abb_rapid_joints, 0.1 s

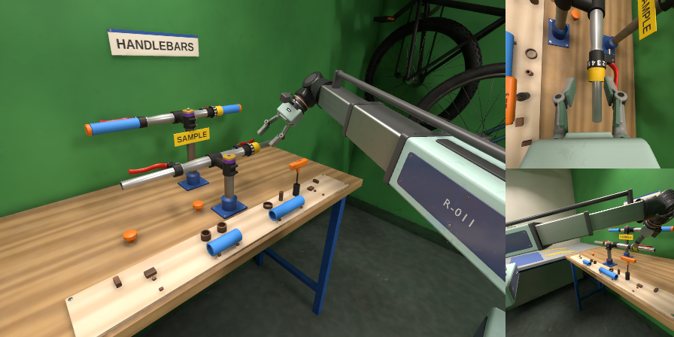R joints 33 98 162 162 45 -100 53, 771 -287 983, 32 62 -72, 91 3 42, 49. Torso joints 553. Base. Camera 212 314 1242, 65 -63 -42, -68 -73 3
MoveAbsJ [33.4,97.5,162.1,162.1,44.7,-99.8,53.3], vmax, fine, tool0;
g_MoveTo 48.7;
Set_torso [553.3];
Set_base [0.0,0.0,0.0];

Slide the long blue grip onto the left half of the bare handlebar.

MoveAbsJ [31.5,101.0,137.3,137.4,32.3,-101.4,57.6], vmax, fine, tool0;
g_MoveTo 48.2;
